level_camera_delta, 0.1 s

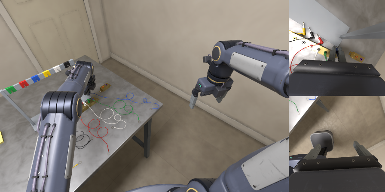R 243 472 393, 0 100 0, 97 0 26, 110. L -329 655 621, -24 94 23, 30 -15 94, 8. Camera 1540, 0 74 67, 100 0 0

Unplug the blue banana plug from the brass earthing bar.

R500500500500500500500 L496517504503505504515
